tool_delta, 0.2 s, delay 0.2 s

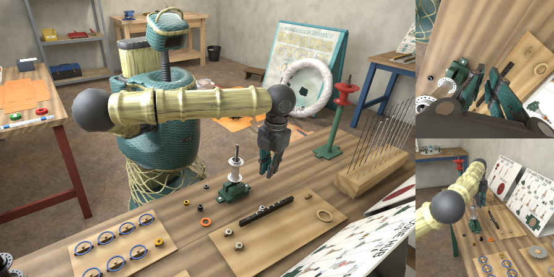R 195 506 647, 1 100 0, 74 -1 -68, 13. Base. Camera 622, 0 52 85, 100 0 0

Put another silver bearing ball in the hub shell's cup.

R496553554499501483500 B500500500
